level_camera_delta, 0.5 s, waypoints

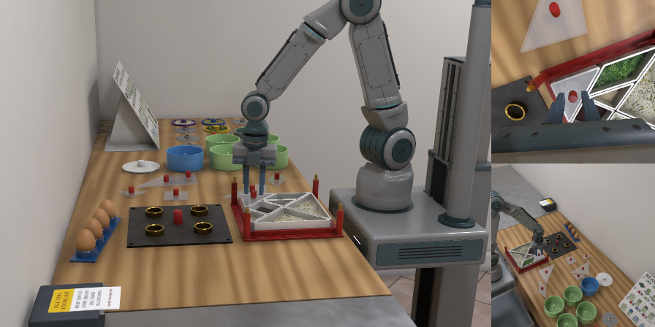R 33 544 1526, 0 100 0, 99 0 -11, 28. Base. Camera 609, 1 30 96, 100 -2 0

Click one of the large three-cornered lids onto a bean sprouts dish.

R463455530494495500500
